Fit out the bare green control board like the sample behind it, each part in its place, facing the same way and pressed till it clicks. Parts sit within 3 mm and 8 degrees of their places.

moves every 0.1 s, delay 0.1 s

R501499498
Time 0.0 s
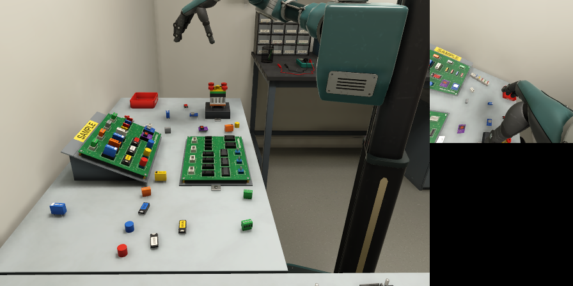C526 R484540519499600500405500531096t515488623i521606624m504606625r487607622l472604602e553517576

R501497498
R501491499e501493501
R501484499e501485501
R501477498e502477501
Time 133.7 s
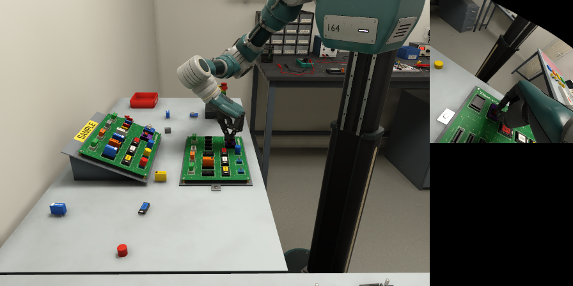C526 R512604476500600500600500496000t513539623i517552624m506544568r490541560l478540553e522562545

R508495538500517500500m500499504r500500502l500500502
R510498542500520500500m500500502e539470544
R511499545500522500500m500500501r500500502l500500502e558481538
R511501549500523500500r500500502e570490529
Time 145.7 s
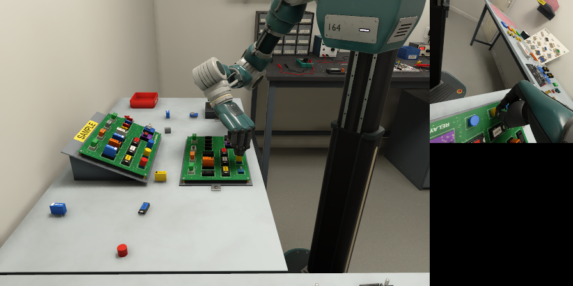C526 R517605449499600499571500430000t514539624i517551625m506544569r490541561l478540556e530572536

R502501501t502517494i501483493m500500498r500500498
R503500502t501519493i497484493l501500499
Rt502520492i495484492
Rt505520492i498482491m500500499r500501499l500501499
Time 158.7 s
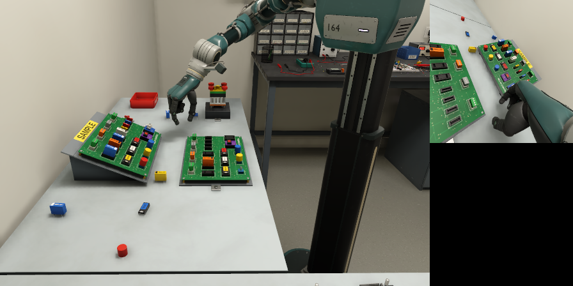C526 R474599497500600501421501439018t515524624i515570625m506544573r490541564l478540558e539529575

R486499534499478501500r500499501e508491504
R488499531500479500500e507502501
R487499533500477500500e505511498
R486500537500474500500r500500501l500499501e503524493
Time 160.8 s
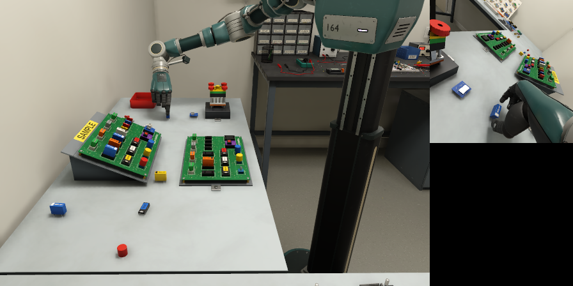C526 R455610544500600500517500401025t515519624i515574625m506544574r490540566l479539560e524536567

R501502499
hold
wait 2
Rt500505500i500495500
hold
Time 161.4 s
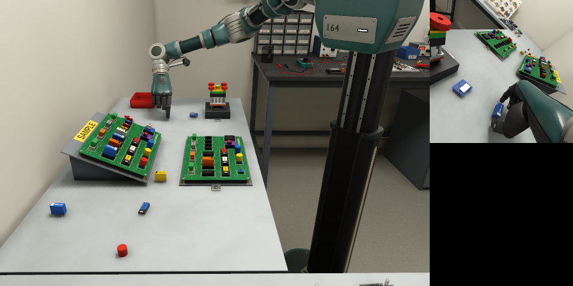C526 R455611544500600500517500401025t515519624i515575625m506544574r490540566l479539560e524537567

Ri500495500
Rt500504500i500495500
Ri500495500
Rt500504500i500495500
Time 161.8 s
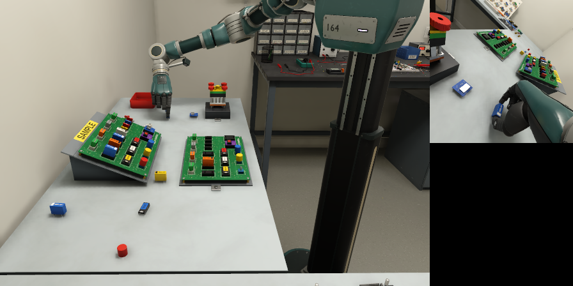C526 R455611544500600500517500401017t515524624i515569625m506544574r490540566l479539560e524537567

Rt500501500i500497500
Rt501504499i501495499r500500499l500501499
Rt501510498i502490497m500500497r500500497l501500498
Rt501514496i502486495l501500497
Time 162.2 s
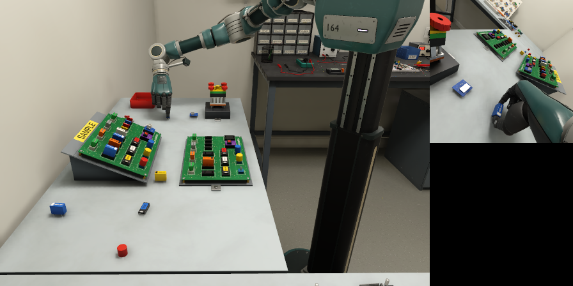C526 R455611544500600500517500401014t515526624i515566626m506544574r490540566l479539559e524537567

R501496499i501487496m500500497r500500497l501500497
R501491499t501515496i501487496m500500497r500500497
R502483497m500500497r500500497l501500497
R504476493500502501500m500500497r500500497
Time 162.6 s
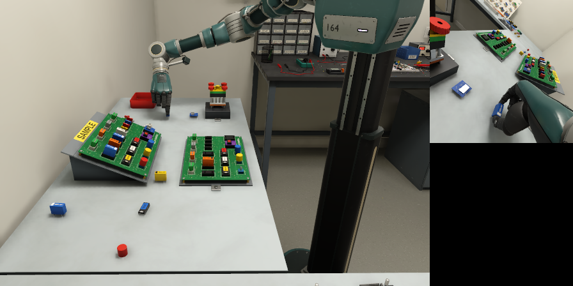C526 R455609544500600500517500401013t515526624i515565625m506544569r490540562l479539556e524537567

R508472484500507500500
R513472471500513500500m500500497r500501497l500500498e523495512
R516477459500519500500
R519485451500522500500m500500497l500501498e530511505
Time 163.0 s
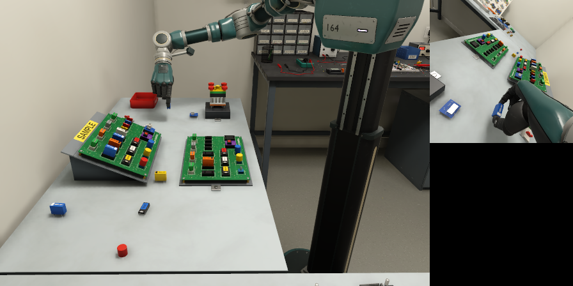C526 R458598536499600500504500400013t515526624i515565625m507544566r491541558l479539553e531534571

R520493447500524500500r499501498l500501499e530520499
R520497445500525500500e525517498
R521499445500525500500m500501499r499501499l500501499e518511498
R521500446500524500500
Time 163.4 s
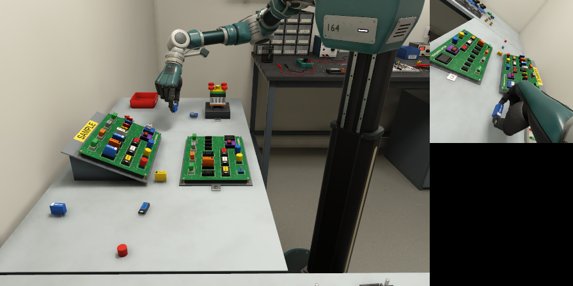C526 R466596515499600501471500404013t515526624i515565625m507544564r490542556l479540552e543539572

R521500446499524500500
R521500445499525500500
R521500445499525500500e502532480
R520500445500525500500e502545469
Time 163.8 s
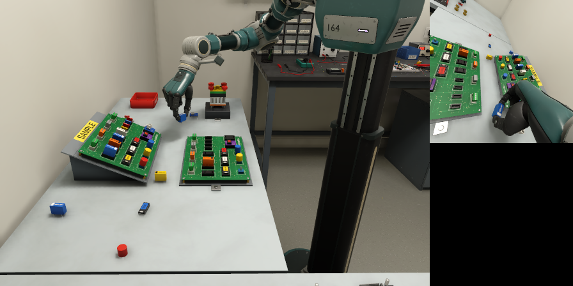C526 R474596492499600501441500420013t515526624i515565625m507545563r490542556l479541551e547544571

R519500445500525500500e501552459
R519499445500525500500e500553450
R519499446500525500500e501551441
R520499446500525500500e503548433
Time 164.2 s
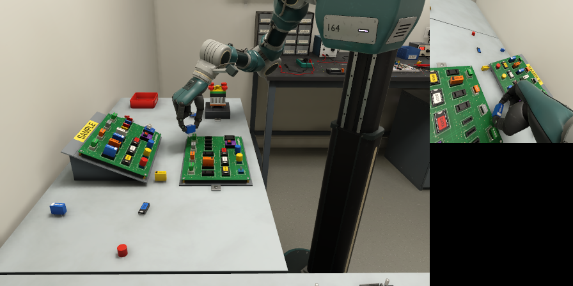C526 R482596470500600500417500445013t515526624i515565625m507545563r490542556l478541551e547564554

R520500446500525500500
R520500446500524501500
R520500448501523501500
R519499453501521500500e501515436
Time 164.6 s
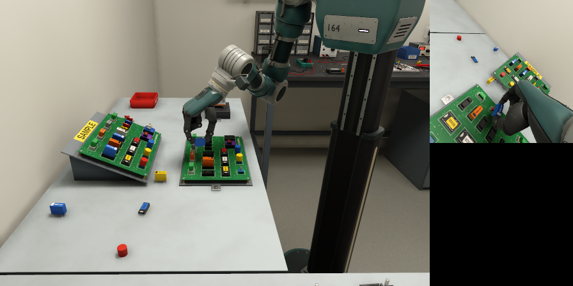C526 R490596448499600500403499477013t515526624i515565625m507545563r490542556l478541551e549582525

R515500463500517500500e499508452
R509503477500511500500e501503470
R505509488500506500500
R503516496
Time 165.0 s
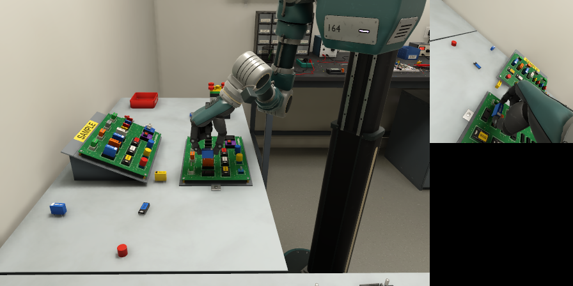C526 R495597434500600500400500498013t515526624i515565625m507545563r490542556l478541551e550586504

R502519499
R502517500e498499511
R501512500e494499510
hold
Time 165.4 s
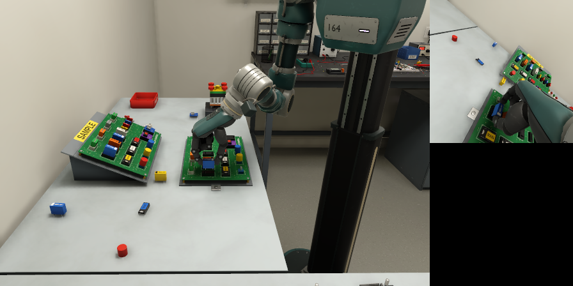C526 R495604434499600500400499499013t515526624i515565625m507545563r490542556l479541551e551586505

hold
R502499500
hold
hold
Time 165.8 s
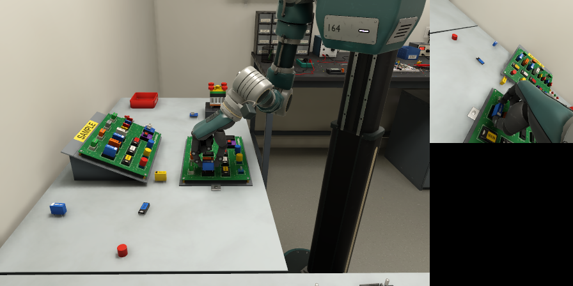C526 R495605434499600500400499499013t515526624i515565625m507545563r490542556l478541551e550586506

R500500500e496499501
R500501499500501500500e492498503
R500502499e489498504
R501503500e491498505
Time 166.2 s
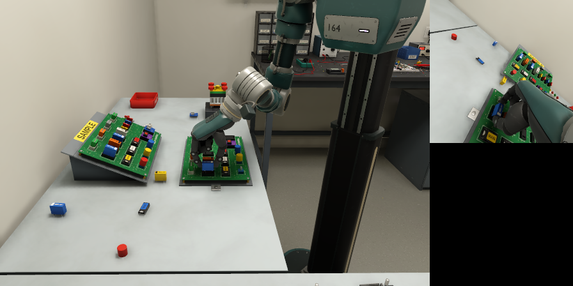C526 R495605434499600500400499500013t515526624i515565625m507545563r490542556l478541551e549586507

R502503501e495499504
R502503500
hold
hold
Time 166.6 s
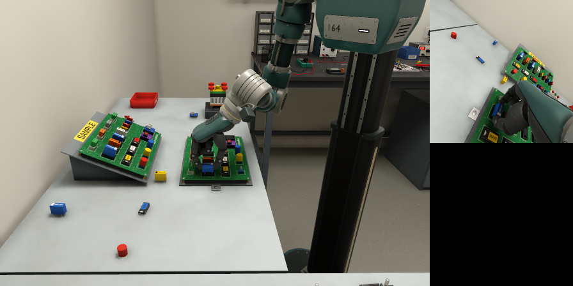C526 R495606434500600500400500500013t515526624i515565625m507545563r490542556l478541551e547585508

hold
R502503500t502527491i504475491m500500501r500501501l500500501
R502507500t505542480i508461480
R502510500t507548474i510456473r500501500
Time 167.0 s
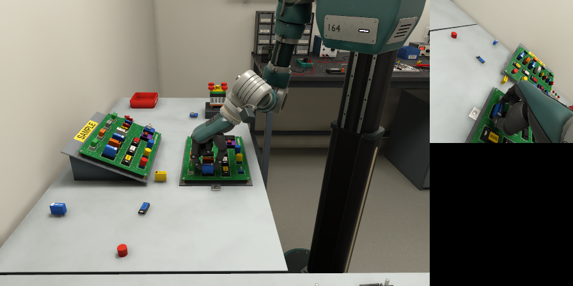C526 R495607434499600500400499500012t514527624i515565625m507545563r490542557l478541552e547585508

R501513500i510455473l500501500
R501515500i510454472m500500499r500500499l500501499
R500517500
hold
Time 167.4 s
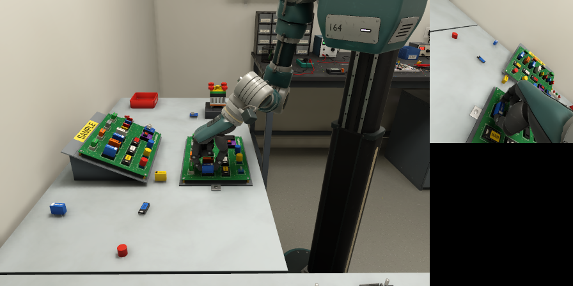C526 R496607434498600499400498500010t514531623i515567624m507545563r490543556l478542551e548585509

R499515500
R498502500
R499496501
R498492500
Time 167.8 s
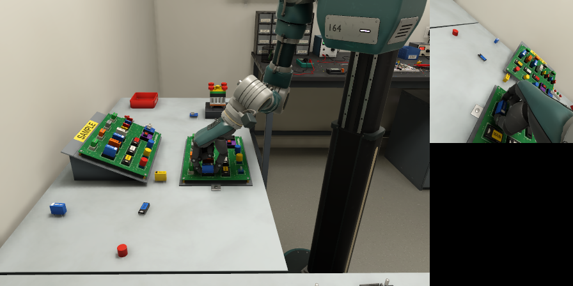C526 R496609434499600500400499500010t514531623i515568624m507545563r490543556l478542551e548585509

R499490499
R500493500
Rt507541477i510450471
hold
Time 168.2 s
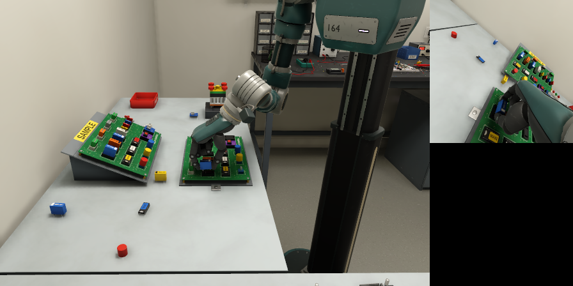C526 R495607434500600500400500500009t514533622i515570625m507545563r490543556l478542551e547585508

R501499500
R501500500t506538479i509452474
R501503500t505532485i507458481r500501499
R502506500t504525490i506464486m500501499
R501507500t503519493i504470490
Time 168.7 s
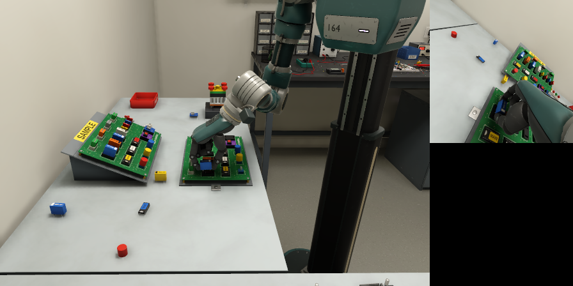C526 R495607434500600500400500500010t514532623i516569625m507545563r490543556l478542551e548585508

R501506499t503518494i504474492
Rt503518494i504479494
R502504500t503517495i503482495
Rt502516496i501483495
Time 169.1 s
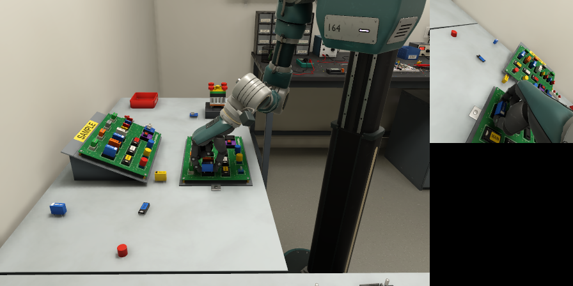C526 R495608434499600500400499500013t514528624i516566625m507546562r490544556l478542551e548585509

Rt502515496i501484495m500499501
R502503500t502514496i502485496
R502500500
R502497500t502514497
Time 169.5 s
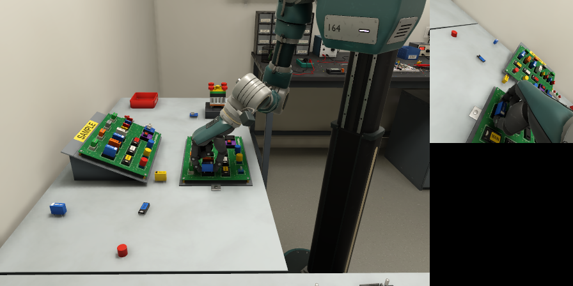C526 R495608434499600500400499500013t514528624i515566625m507545563r490544556l478542551e548585509

R502497500t502513497i502486496
Rt502514496
Rt502515496
hold
Rt501514496
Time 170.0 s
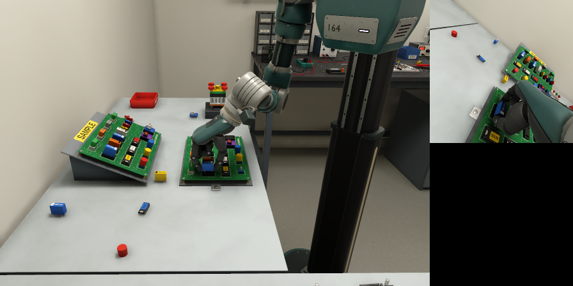C526 R495608434500600500400500500013t514527624i515566625m507545563r490544556l478542551e548585509

R502499499500501500500
hold
R502501499
R501502500
R501503500e497499502
